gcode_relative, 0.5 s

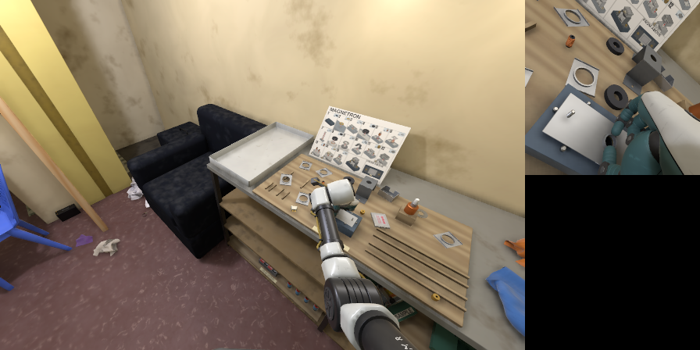R 621 -288 56, -1 0 -100, 75 -66 -1, 7, tips 17 31 107, 18 61 108, 6 45 63, -10 42 56, -22 42 51. Base. Head 2 39. Camera 79 0 696, 77 3 -64, 3 -100 0

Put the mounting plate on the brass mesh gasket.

G91 G1 X0.9 Y-0.5 Z-1.6 A0.0 B0.0 C0.0 S0.0
